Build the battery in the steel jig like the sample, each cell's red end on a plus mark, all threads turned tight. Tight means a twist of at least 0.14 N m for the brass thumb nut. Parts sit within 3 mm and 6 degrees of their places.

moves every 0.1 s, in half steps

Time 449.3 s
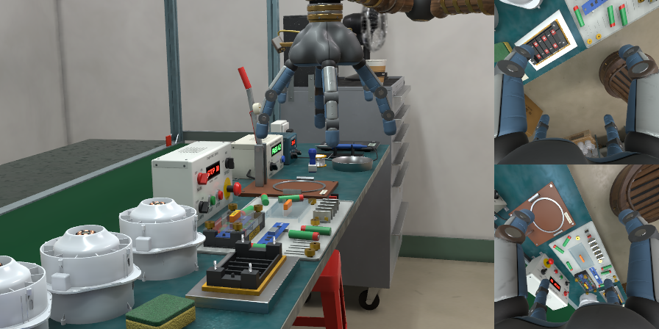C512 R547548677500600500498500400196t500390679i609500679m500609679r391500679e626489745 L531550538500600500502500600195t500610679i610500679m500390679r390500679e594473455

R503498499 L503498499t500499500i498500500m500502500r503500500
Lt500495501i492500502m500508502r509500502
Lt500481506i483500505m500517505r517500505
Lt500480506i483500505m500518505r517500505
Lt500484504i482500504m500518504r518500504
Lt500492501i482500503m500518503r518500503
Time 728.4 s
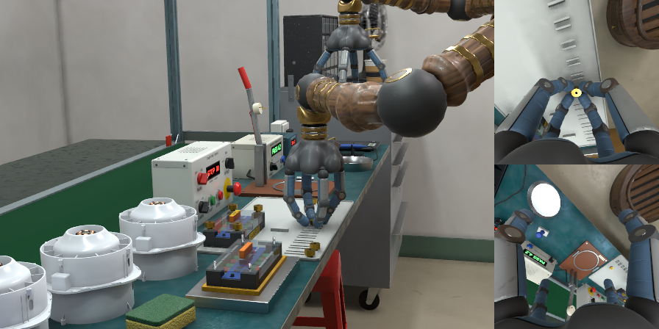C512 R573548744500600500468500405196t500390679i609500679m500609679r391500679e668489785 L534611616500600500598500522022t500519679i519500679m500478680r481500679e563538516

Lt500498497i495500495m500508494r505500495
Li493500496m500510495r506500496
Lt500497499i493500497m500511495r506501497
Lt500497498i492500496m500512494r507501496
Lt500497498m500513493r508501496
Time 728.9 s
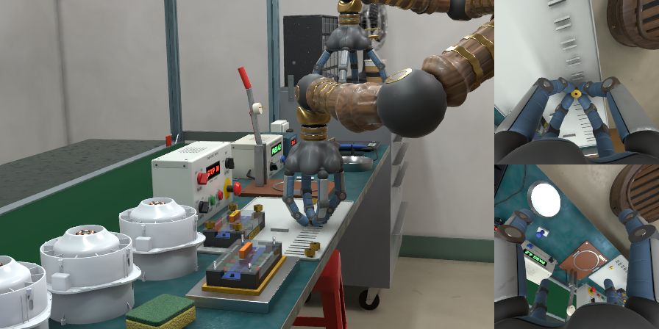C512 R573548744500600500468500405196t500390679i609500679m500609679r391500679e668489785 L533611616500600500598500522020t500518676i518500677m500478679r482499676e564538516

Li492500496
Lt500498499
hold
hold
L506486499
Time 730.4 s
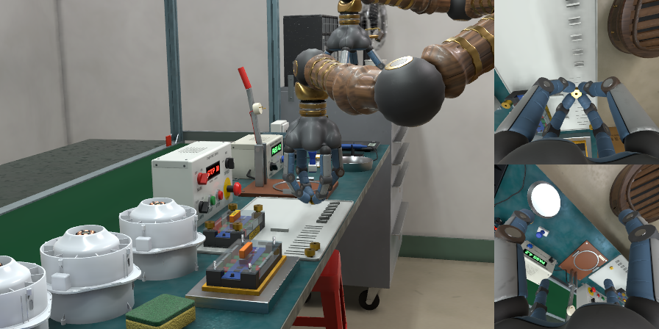C512 R573548744500600500468500405196t500390679i609500679m500609679r391500679e668489785 L533598614500600500593500536016t500518676i518501676m500482676r483500676e562533514

L491474477500482500500i491499495m500504498
L479468454501470498500r508502495
L468470430501458498500e522494457
L458482412500450500500e529496450
L453492406499448502500e534504450
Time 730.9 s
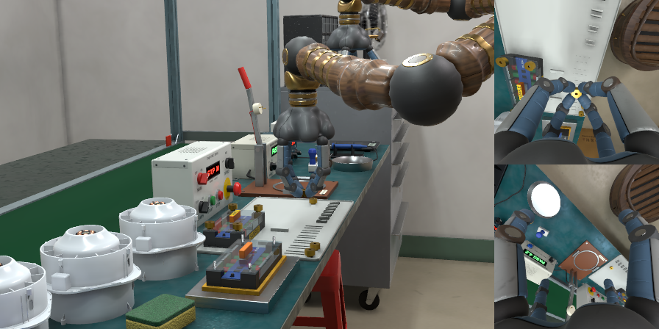C512 R573548744500600500468500405196t500390679i609500679m500609679r391500679e668489785 L527591602500600500580500560016t500518676i518501676m500482676r483500676e567532504

L454498405500448500500i491500495e535508456
L454500405500448500500m500503499e535508460
L454500405499446502500e531504465
L454498405497448501500e526502469
L454498405497448501500r508502496e523502474
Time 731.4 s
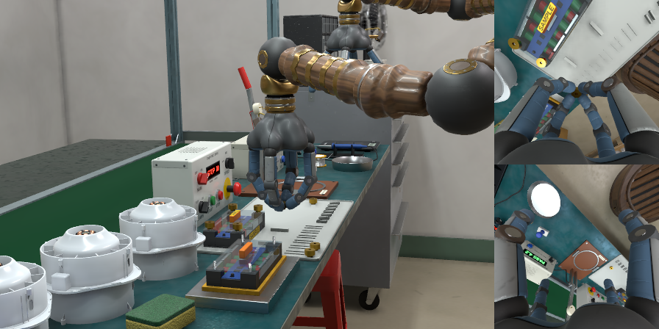C512 R573548744500600500468500405196t500390679i609500679m500609679r391500679e668489785 L512591573500600500535500594016t500518676i518501676m500482677r483500676e578534492

L453498406500448500500e521502478
L454498407500448500500e519502481
L455498406499448502500e514500485
L455498406499448502500e512498489
L455498406497448501500e507496493
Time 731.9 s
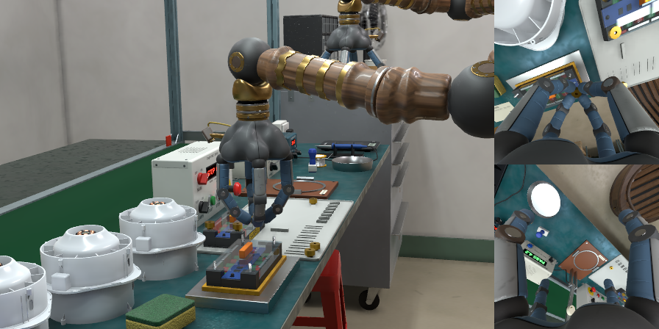C512 R573548744500600500468500405196t500390679i609500679m500609679r391500679e668489785 L499591546501600501484499599016t500518676i518501676m500482677r483500676e584534486

L454500405497448501500e500494496
L453500406499446502500e498492496
L453496409499448502500e496490500
L457498414496452502500i490500495m500502499e488488504
L465504428496460502500e487490506
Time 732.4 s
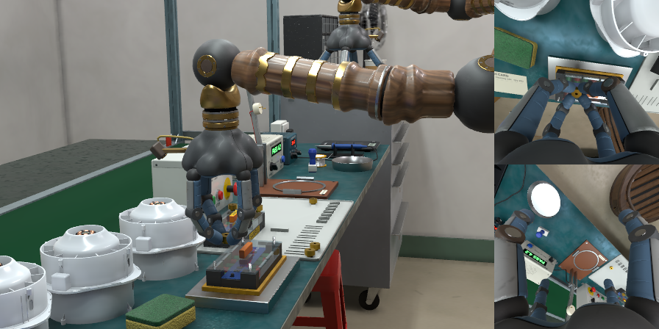C512 R573548744500600500468500405196t500390679i609500679m500609679r391500679e668489785 L486591520501600501438500578016t500518676i518501676m500482677r483500676e583532485

L475508446499472502500e490494505
L487508473499486502500
L497506493t500496498r509502495
L501504503
Lr509503495
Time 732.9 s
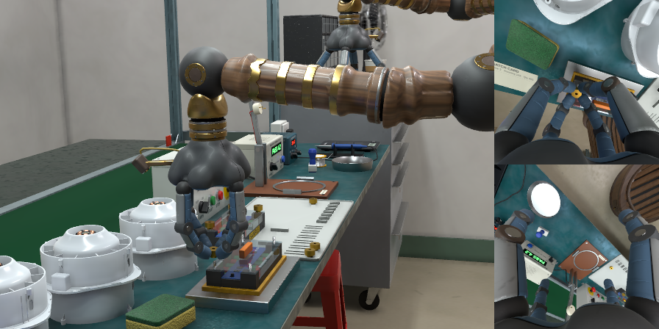C512 R572548744500600500468500405196t500390679i609500679m500609679r391500679e668489785 L482594512501600500428500569016t500518676i518501676m500482677r483500676e582531486

L503498502499500502500
hold
L502498501
Li490501494r509502495
hold
